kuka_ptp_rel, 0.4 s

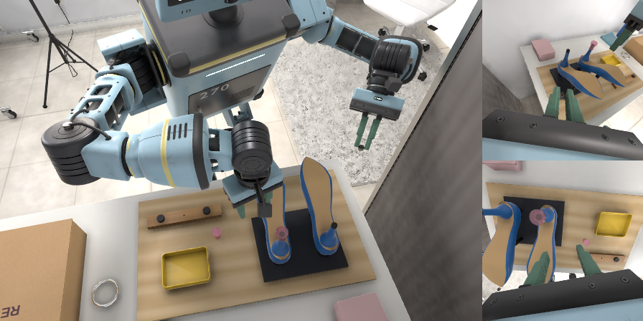R joints 135 32 -98 99 -74 90 -114, 501 -133 215, 1 0 -100, -1 -100 0, 52. L joints 72 50 -26 129 76 -76 7, 489 170 236, 49 -61 -62, -79 -62 -1, 12. Torso joints 409. Base. Camera 818 -291 878, -54 23 -81, 46 89 -5

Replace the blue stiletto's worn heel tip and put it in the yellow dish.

R: PTP_REL {A1 -3.04, A2 13.30, A3 -1.95, A4 15.84, A5 -5.37, A6 -2.97, A7 2.42}
L: PTP_REL {A1 -0.04, A2 0.00, A3 0.00, A4 -0.06, A5 0.01, A6 0.03, A7 -0.06}
L: GRIP(0.0)
